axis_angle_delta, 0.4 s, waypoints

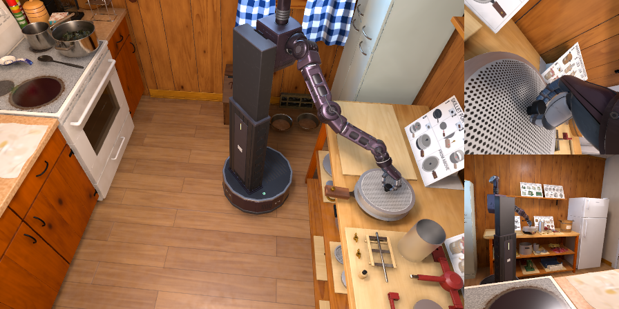R 131 -780 136, -24 -25 -94, 47 -87 11, 26, tips 12 19 104, 18 57 105, 4 59 105, -10 52 102, -23 53 92. Base. Camera -918 -1077 1352, 35 54 -77, 84 -54 0

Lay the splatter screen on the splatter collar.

position: 0.0 0.0 0.3; rotation: -0.39 -0.92 0.01 0.5; gripper: 3.3; thumb: 0.0 -0.5 0.0; index: 0.0 0.5 0.0; middle: 0.0 0.5 0.0; ring: 0.0 0.5 0.0; little: 0.0 0.5 0.0
base: 0.0 0.0 0.0
